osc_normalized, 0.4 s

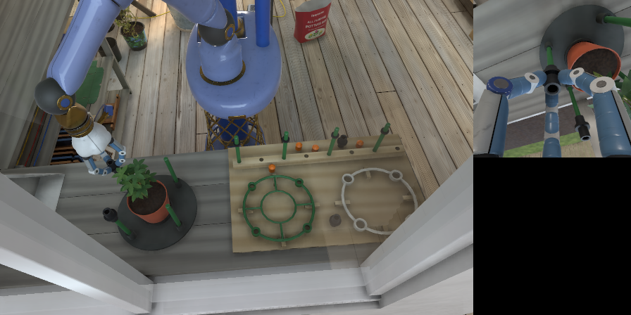R 456 -303 183, 3 5 -100, 78 63 6, 18, tips 0 -17 146, 16 8 146, -15 8 145. Base. Camera 920 60 887, -54 -3 -84, 5 100 -7

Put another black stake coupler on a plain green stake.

[0.000, 0.000, 0.000, 0.000, 0.000, 0.000, 0.62, 0.000, -0.028, -0.001, 0.018, 0.009, 0.000, -0.022, 0.010, 0.002, 0.000, 0.000, 0.000]
